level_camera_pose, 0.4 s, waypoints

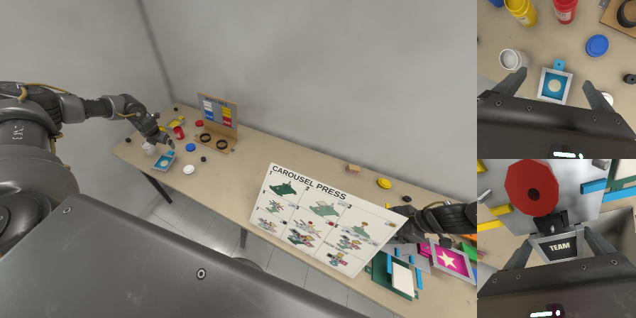R 537 638 176, -31 94 16, -48 0 -88, 99. L -398 603 581, -10 93 34, 95 20 -26, 110. Base. Head 20 52. Camera 727, 0 78 62, 100 0 0
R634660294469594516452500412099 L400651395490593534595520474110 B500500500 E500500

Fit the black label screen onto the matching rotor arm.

R634661294469594516452500412090 E499500
